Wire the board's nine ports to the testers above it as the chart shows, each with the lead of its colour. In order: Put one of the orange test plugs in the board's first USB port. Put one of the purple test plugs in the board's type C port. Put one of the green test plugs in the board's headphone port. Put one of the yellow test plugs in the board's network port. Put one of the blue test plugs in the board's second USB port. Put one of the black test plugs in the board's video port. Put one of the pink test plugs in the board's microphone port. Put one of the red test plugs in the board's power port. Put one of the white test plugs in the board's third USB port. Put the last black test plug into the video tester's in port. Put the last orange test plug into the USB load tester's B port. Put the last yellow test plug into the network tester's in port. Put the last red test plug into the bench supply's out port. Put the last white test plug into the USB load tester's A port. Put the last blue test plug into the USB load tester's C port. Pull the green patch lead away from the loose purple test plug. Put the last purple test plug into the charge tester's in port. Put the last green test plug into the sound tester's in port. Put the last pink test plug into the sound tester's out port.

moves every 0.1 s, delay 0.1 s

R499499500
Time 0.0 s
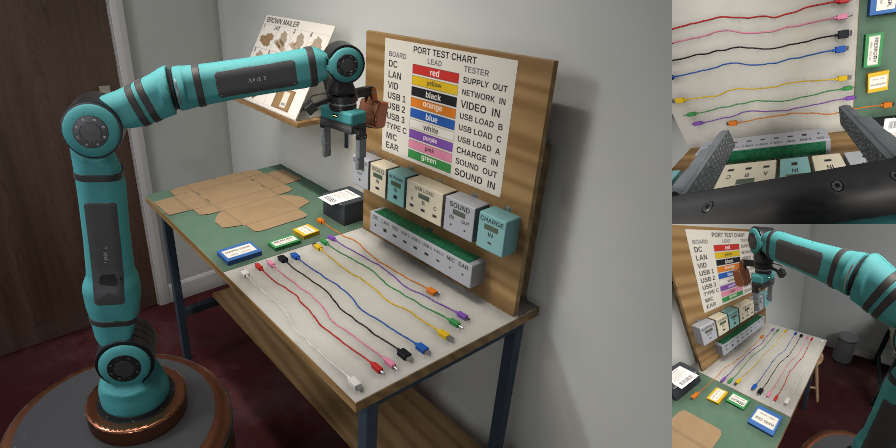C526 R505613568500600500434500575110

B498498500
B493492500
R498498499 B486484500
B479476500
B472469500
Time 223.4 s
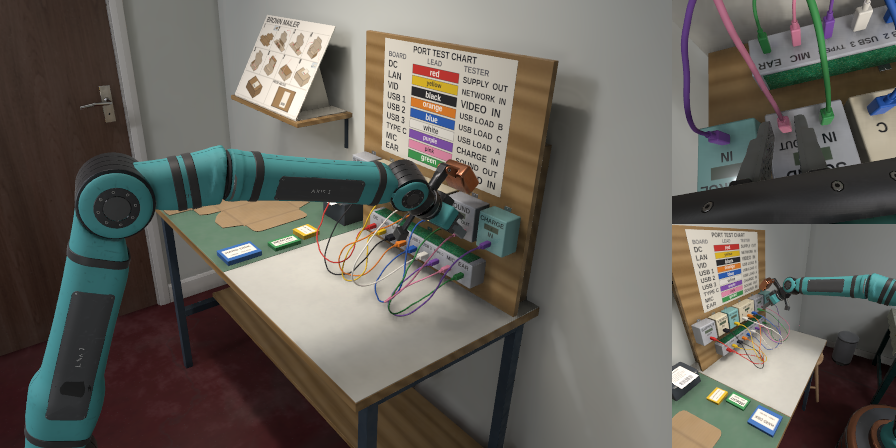C526 R571645539560567543442500581024

R453472482500500500509
R444473483
R438474485500500499511
R434476488501500499500
R432478490501500499511
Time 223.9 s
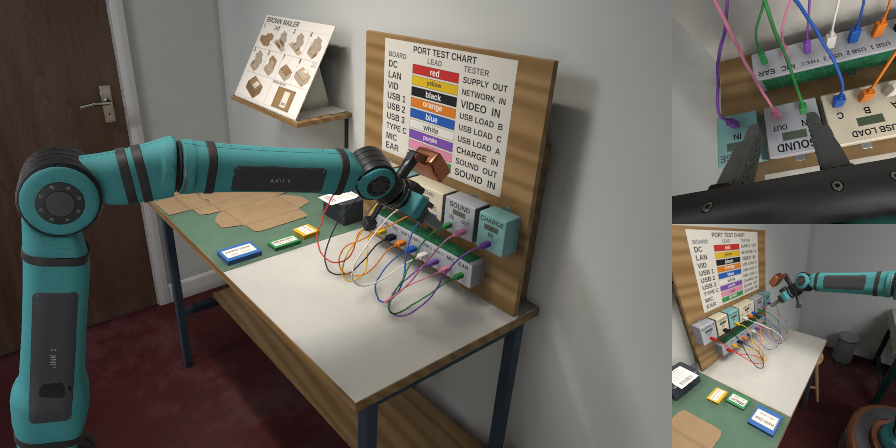C526 R552635532561567543442500581047

R431479491501500499500
R433481492501500499508
R438482493
R447485494500500499504
R458488495
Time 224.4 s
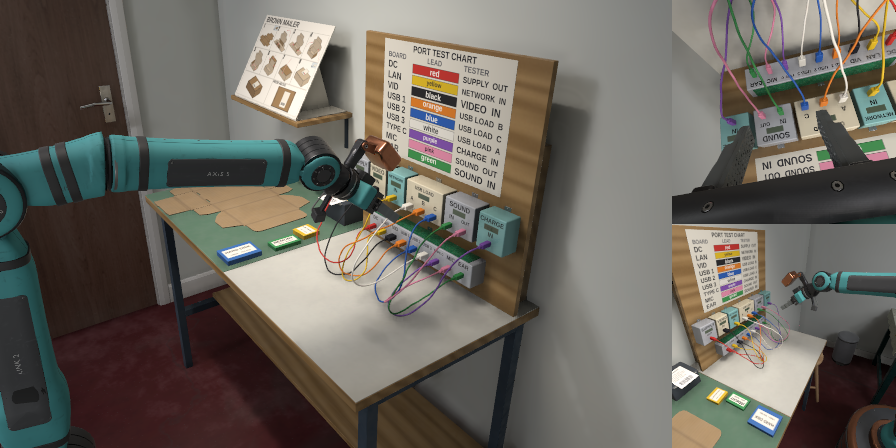C526 R526628528562565544442500582070

R470491496
R482494498
hold
hold
hold
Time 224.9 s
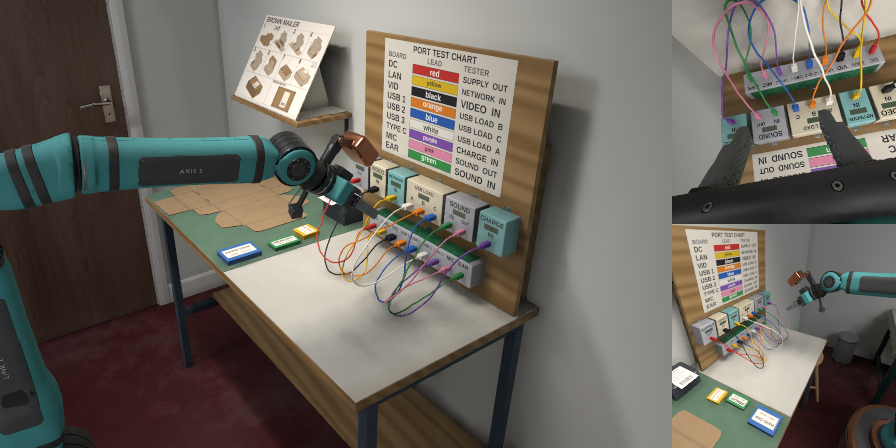C526 R517625527562565544442501582070

hold
hold
hold
hold
hold
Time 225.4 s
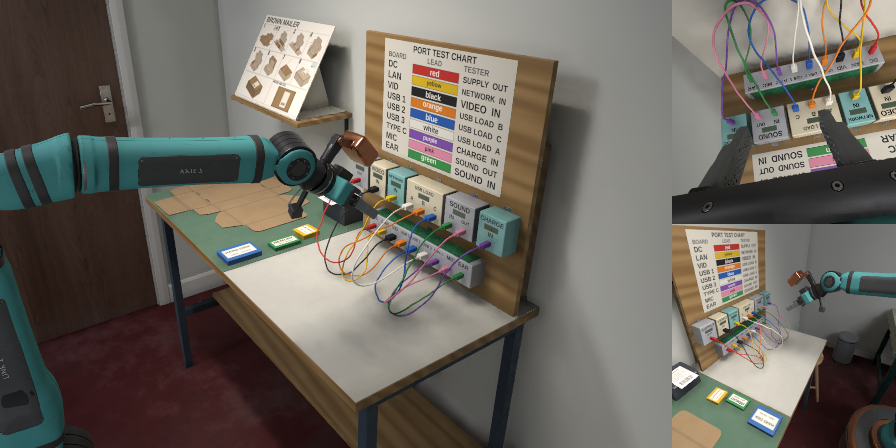C526 R517625527562565544442501582070

hold
hold
hold
hold
hold
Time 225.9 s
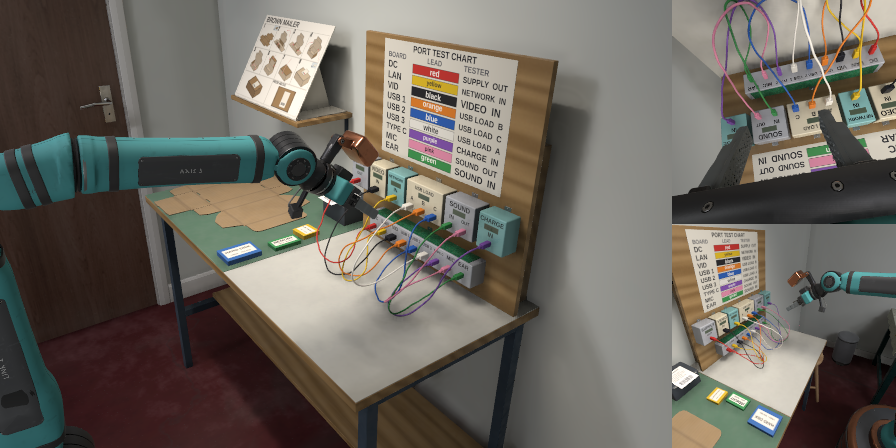C526 R517625527562565544442501582070

done
